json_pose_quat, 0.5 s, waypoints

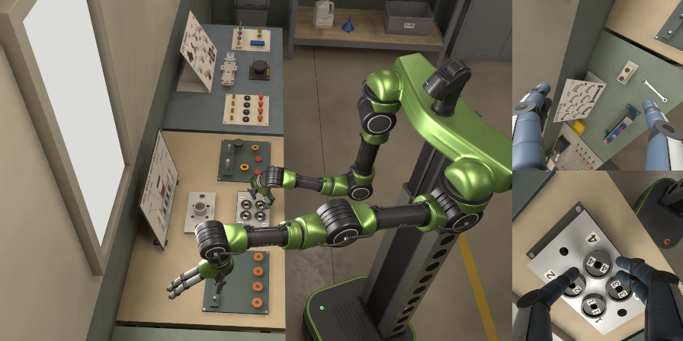R 415 -408 915, -8 -6 -100, -54 84 0, 52, tips 0 -35 146, 12 34 146, -12 34 147. L 845 160 1351, 49 -4 -87, -87 -1 -49, 126, tips 0 75 145, 12 -74 147, -12 -74 147. Base. Camera 972 828 2561, -27 -63 -73, -93 35 4
{"right": {"position": [0.415, -0.408, 0.915], "rotation": [0.047, 0.282, -0.958, 0.015], "gripper": 0.052, "thumb": [0.000, -0.035, 0.146], "index": [0.012, 0.034, 0.146], "middle": [-0.012, 0.034, 0.147]}, "left": {"position": [0.845, 0.160, 1.351], "rotation": [0.167, -0.683, 0.684, -0.193], "gripper": 0.126, "thumb": [0.000, 0.075, 0.145], "index": [0.012, -0.074, 0.147], "middle": [-0.012, -0.074, 0.147]}, "base": [0.000, 0.000, 0.000]}

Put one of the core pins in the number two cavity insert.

{"right": {"position": [0.427, -0.400, 0.926], "rotation": [0.048, 0.282, -0.958, 0.015], "gripper": 0.033, "thumb": [0.000, -0.023, 0.146], "index": [0.012, 0.022, 0.147], "middle": [-0.012, 0.021, 0.147]}}
